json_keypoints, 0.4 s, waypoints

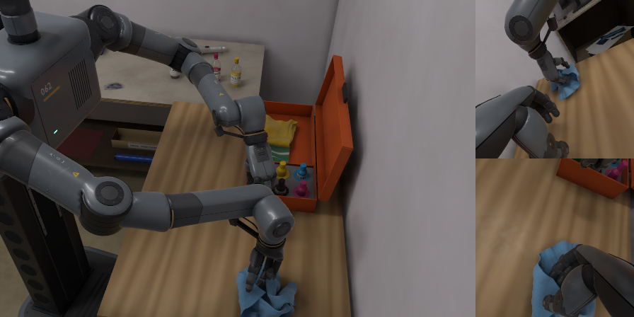R 637 -126 50, -13 -60 -79, 17 77 -61, 28, tips 16 25 124, 26 69 125, 6 69 125, -13 40 67. L 573 105 123, 0 0 -100, -63 77 0, 43, tips 16 -17 124, 26 -77 125, 6 -77 125, -13 -40 67. Base. Camera 749 -743 1027, -19 71 -67, 95 30 4
{"right": {"points": [653.0, -54.3, 144.6, 632.9, -144.6, 64.4, 641.0, -107.4, 35.0], "thumb": [16.4, 24.7, 123.6], "index": [25.6, 69.4, 124.8], "middle": [5.6, 69.3, 124.8], "ring": [-13.1, 40.3, 66.8]}, "left": {"points": [573.3, 105.0, 243.4, 553.2, 129.6, 123.4, 593.4, 80.4, 123.4], "thumb": [16.4, -17.0, 123.7], "index": [26.3, -77.2, 124.7], "middle": [5.6, -76.8, 124.9], "ring": [-13.1, -40.2, 66.6]}, "base": [0.0, 0.0, 0.000]}

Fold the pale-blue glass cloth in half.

{"right": {"points": [652.8, -57.3, 144.7, 633.5, -142.8, 60.6, 640.0, -114.3, 38.2], "thumb": [16.4, 30.7, 123.6], "index": [24.6, 63.4, 124.8], "middle": [5.6, 63.5, 124.8], "ring": [-13.2, 40.3, 67.0]}, "left": {"points": [573.9, 105.4, 243.1, 553.7, 129.9, 123.2, 593.1, 80.7, 123.0], "thumb": [16.5, -17.3, 123.7], "index": [26.0, -76.9, 125.3], "middle": [5.6, -76.2, 124.9], "ring": [-13.2, -39.8, 66.9]}, "base": [-0.6, 0.0, 0.001]}
